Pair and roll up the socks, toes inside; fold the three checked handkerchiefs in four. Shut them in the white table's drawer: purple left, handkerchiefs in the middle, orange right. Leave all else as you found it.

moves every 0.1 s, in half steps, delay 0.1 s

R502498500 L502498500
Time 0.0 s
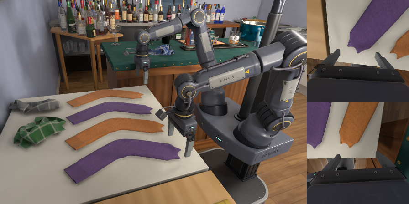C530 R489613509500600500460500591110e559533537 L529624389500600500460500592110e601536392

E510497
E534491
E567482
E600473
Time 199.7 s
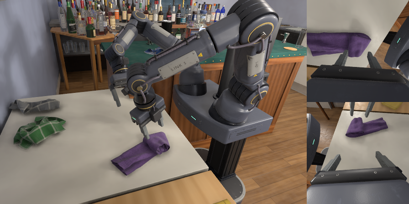C530 R483607434537574444417500445110e482541538 L507612392519597518571474565064e564512380

L510500508480500523500
L510502508480500523500
L510504508477498524503
L510510508477498524500
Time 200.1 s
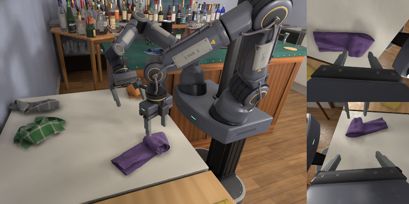C530 R483607434537574444417500445110e482541538 L509612394502600502574498568067e571506385

L509512510480500523500
L508510507484500518500
L507508504487500513500
hold
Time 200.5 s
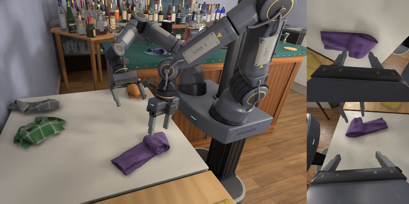C530 R483607434537574444417500445110e482541538 L510614395486598487572519567067e574503390

L502500501
hold
hold
L508506507499500502504
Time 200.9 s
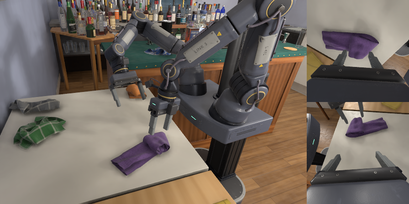C530 R483607434537574444417500445110e482541538 L510615395485598486572521567067e574503390

L516512514499500504512
L525518521497502503500
L528524524497500503518
L523528520497500503500
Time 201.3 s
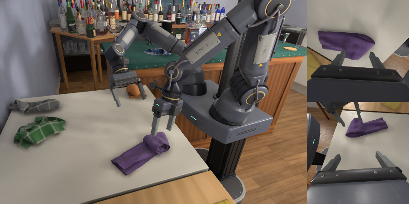C530 R483607434537574444417500445110e482541538 L514619399483597484571524566085e573503392

L515530513497500503500
L507526504
L502524501499500502497
L499520497
